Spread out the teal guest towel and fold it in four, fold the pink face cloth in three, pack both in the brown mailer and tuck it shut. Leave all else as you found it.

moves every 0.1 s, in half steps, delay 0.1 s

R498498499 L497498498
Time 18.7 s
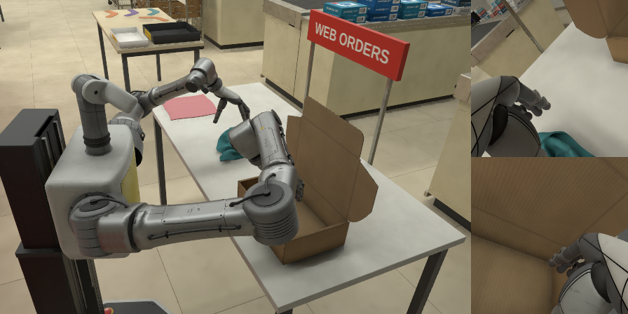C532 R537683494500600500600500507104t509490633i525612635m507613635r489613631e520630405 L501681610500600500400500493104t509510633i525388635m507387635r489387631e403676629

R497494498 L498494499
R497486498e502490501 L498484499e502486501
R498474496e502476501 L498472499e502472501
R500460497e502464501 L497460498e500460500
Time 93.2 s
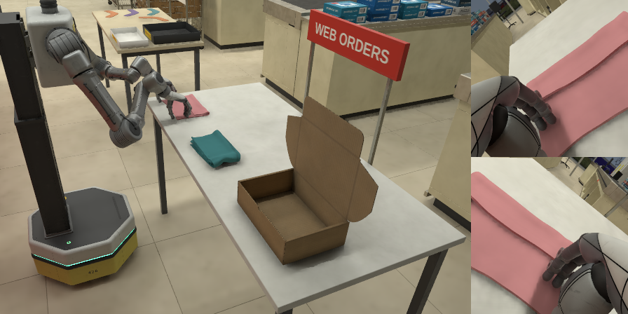C532 R436722706505600503590495543049t513518634i525584636m507584636r489584631e394698611 L413722754504600502410505457049t513481634i525416635m507416635r489416631e317694790

Rt501507500i500494500m500495500r500495500 Lt501496500i500505500m500505500r500505500
R498508499t501507500i500494500m500495500r500495500 Li500505500m500505500r500505500
Ri500493500m500495500r500495500 Li500505500m500505500r500505500
Ri500493500m500495500r500495500 Lt501495500i500505500m500505500r500505500
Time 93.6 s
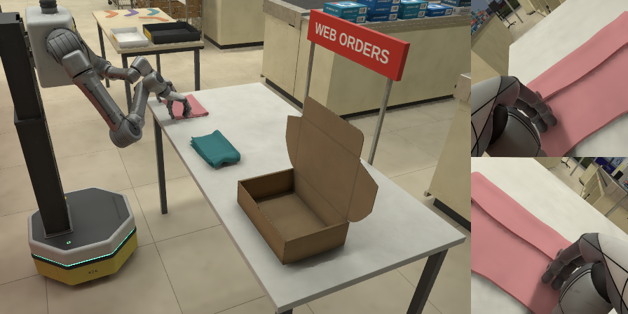C532 R436722706504600503590495543043t513519635i525578636m507579635r489579631e394698611 L413722754504600502410505457044t513481634i525421635m507421635r489421631e317694791

Rt501507500i500493500m500495500r500495500 Li500505500m500505500r500505500
Ri500493500m500495500r500495500 Li500505500m500505500r500505500
Rt501508499i500492499m500495500r500495500 Lt501494500i500505500m500505500r500505500
Rt502509499i500492499m500495500r500495500 Li500506500m500505500r500505500
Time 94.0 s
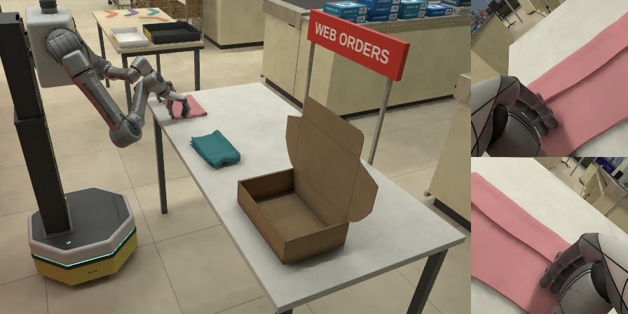C532 R436722706504600503590495543035t513519635i525570636m507572635r489572632e394698611 L413722754504600502410505457038t513481634i525427636m507427635r489427631e317694791

Ri500493499m500495500r500494500 Lt501493500i500506500m500505500r500505500
Rt501507500i500494500m500495500r500494500 Lt501493500i500506500m500505500r500505500
R498508499498500499500t501507500i500495500m500495500r500494500 Lt501492500i500506500m500505500r500505500
Rt501507500i500494500m500495500r500494500 Lt501492500i500506500m500505501r500505500
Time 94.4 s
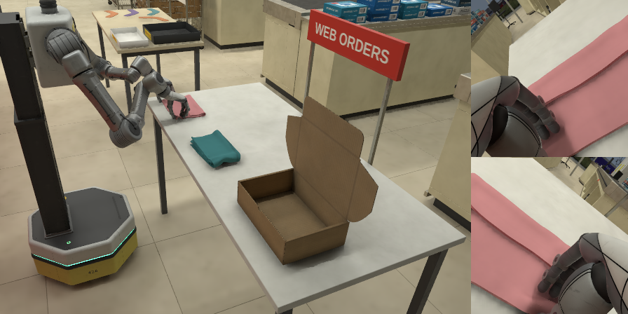C532 R436722706504600503590495543023t514524635i525562636m507565635r489565632e394698611 L413722754504600502410505457029t514479635i525433636m507433635r489434632e317694791

Rt501509499i500494499m500495500r500494500 Lt501491499i500507499m500505500r500505500
Rt502509499i499493499m500496500r500494500 Lt502491499i500507499m500505500r500506500
Rt501509499i499494499m500496500r500494500 Lt501492500i500506500m500506500r500506500
Rt501507500m500496501r500494500 Lt501494500i500505500r500506500
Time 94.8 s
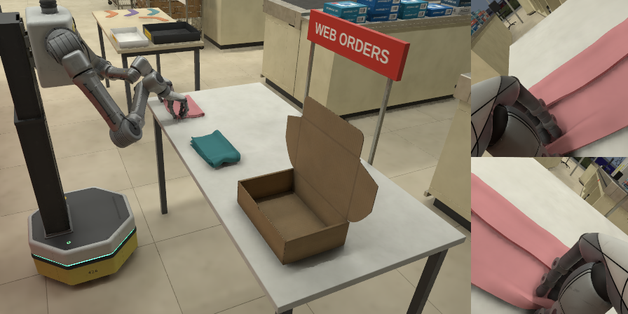C532 R436722707505600502590495543010t515531634i525556636m507560635r489557632e394698611 L414722754505600502410505457015t515471634i525441635m507439635r489441632e317694791

Rt501506500i500495499m500496500r500495500 Lt501494500i500506500m499505500r500506500
Rt501505500m500499500 Lt501492500i500506499m499505500r500505500
Rt501511497i499495498m499496498 Lt501491500m500505500
Rt502519494i497491496m499493497 Lt502490499m500505500
